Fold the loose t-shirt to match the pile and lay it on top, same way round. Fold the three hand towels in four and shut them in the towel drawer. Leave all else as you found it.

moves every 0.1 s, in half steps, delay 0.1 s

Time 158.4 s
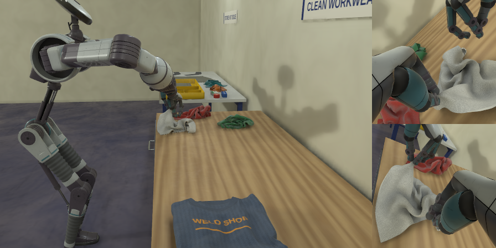C517 R487616708504600508543491590000t515556650i531558653m506582654e440517582 L476616756508600497406509533000t518456654i525436655m505437653e393522860

Rt503495502m500495500
R498500500t502490502i502512503m500491500
R496504501t502487501i502515503m500496500
R491508503t501486500i501515501m500502500
R485516506498502502500t501488500i501517501m500508500
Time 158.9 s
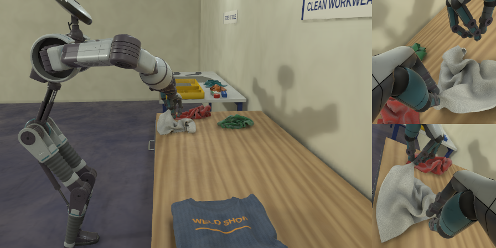C517 R486616708504600508543491590007t518543652i533567656m506574655e440517582 L476616756508600497406509533000t518456654i525436655m505437653e394522860

R479520507t501489501i499509498m500510500
R476522508t502489501i499516500m500511500
R476522508498502500500i498511499m500508500
R476522508
R476522508498502502500t501498500i499502499e505518505
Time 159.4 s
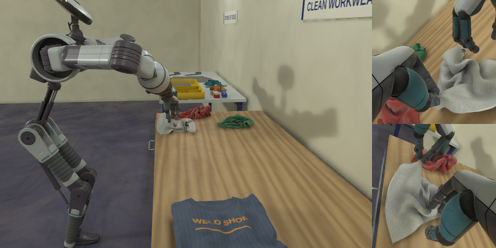C517 R481621710503600506544493589041t520527653i531589656m506588655e440522582 L476616756508600497406509533000t518456654i525436655m505437653e394522860

R476524508e505516505
R476522508e503520505
R476522508498500500500t501500501i499500500
R476522508498502502500
R476524508498502502500
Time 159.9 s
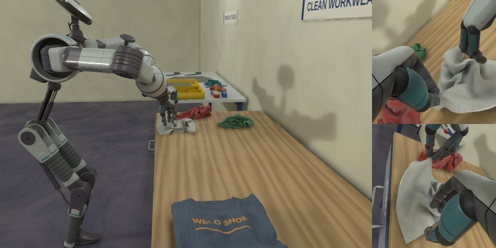C517 R475627712503600505545495589043t521526653i530590655m506589655e441527583 L476616756508600497406509533000t518456654i525436655m505437653e393522860

R479522507
R481518507
R485512506498500500500
R491506503
hold
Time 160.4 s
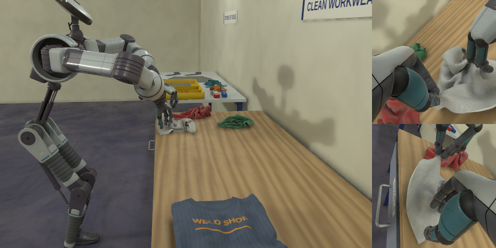C517 R470632713502600503546496589042t521527653i530590655m506589655e442533584 L476616756508600497406509533000t518456654i525436655m505437653e393522860

hold
R500512500
R500522500
R498530500
R500532500
R500532500
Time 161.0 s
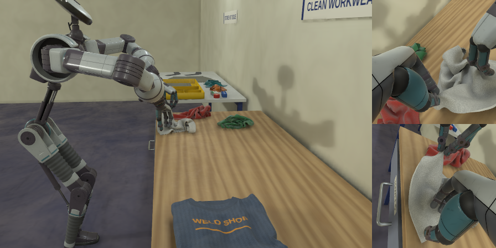C517 R470636713502600503546496589042t521527653i530590655m506589655e442537584 L476616756508600497406509533000t518456654i525436655m505437653e393522860

R500526500
R500514500e502506502
hold
hold
hold
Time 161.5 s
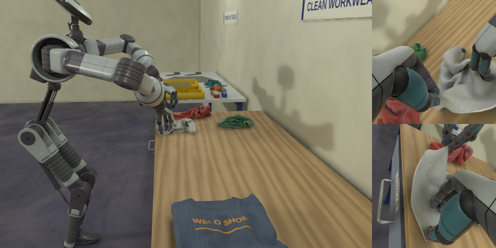C517 R470641713502600503546496589042t521527653i530590655m506589655e442540585 L476616756508600498406509533000t518456654i525436655m505437653e393522860

Rt500503500i500497500m500498500
R500504498t500506500i500494500m500495500 L500500500
Ri500494500m500495500
Rt500506500i500493500m500495500
Rt500505500i500493500m500495500
Rt501505500i500493500m500495500
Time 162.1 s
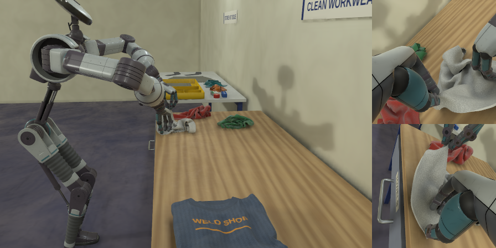C517 R469641713502600503546496589032t521531654i530583655m506584655e442540585 L476616756508600497406509533000t518456654i525436655m505437653e393522860

Rt501506500i500493500m500495500
R500504500t501506500i500493500m500495500
Rt500506500i500493500m500495500
Rt500506499i500492499m500495499
Rt500507499i500492499m500495500
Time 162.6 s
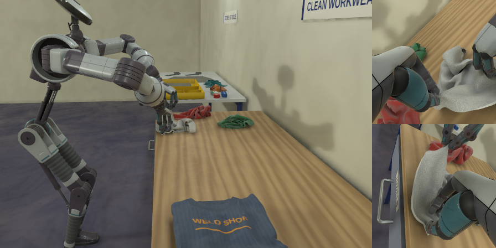C517 R470641713502600503546496589016t521538654i530573656m506576655e442540585 L476616756508600497406509533000t518456654i525436655m505437653e393522860

Ri500493499m500495500
Rt500504500i500494500m500495500
Rt500504500i500494499m500495500
Rt500504500m500495500
Rt500505500m500495500
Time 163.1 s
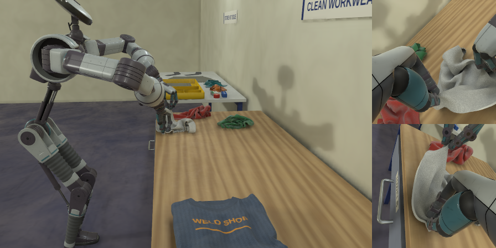C517 R470641713502600503546496589001t521545653i530564655m506569655e442540585 L476616756508600497406509533000t518456654i525436655m505437653e393522860

Rt500502500m500494500
Rm500494499
Rt501513496i499495498m500496498
Rt502523492i499489495m501495496
Rt504530488i499486493m501493495
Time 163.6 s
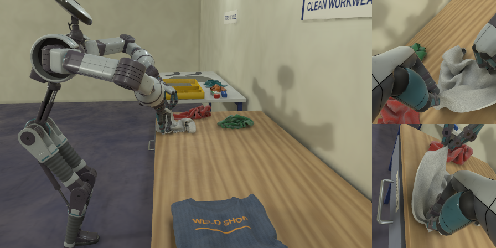C517 R470641713502600503546496589000t521545654i530558653m506562655e442540585 L476616756508600497406509533000t518456654i525436655m505437653e393522860

Rt504529489
hold
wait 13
R502494498
R502484498
R505472497
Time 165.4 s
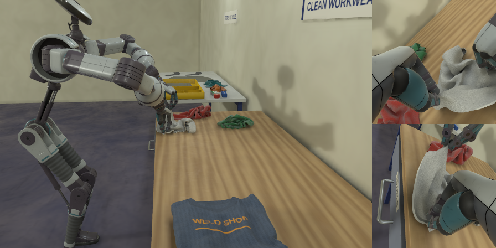C517 R470640713502600503546496589000t519546654i530556652m506562654e442540585 L476616756508600497406509533000t518456654i525436655m505437653e393522860

R505464495
R507458493502504500500
R508458491502506500500
R508460489502508498500e490478486
R510460489502512498500
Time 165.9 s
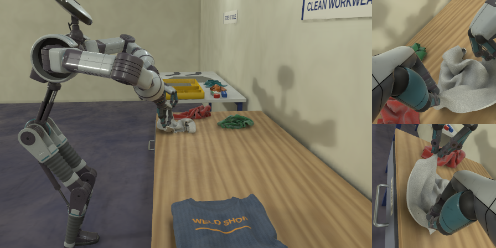C517 R471630712502600504548495587000t519546654i530556652m506562654e441534582 L476616756508600497406509533000t518456654i525436655m505437653e393522860

R512460488502514498500
R510462488502512498500
R512462488502510498500
R512464488502510498500
R510468491502510498500
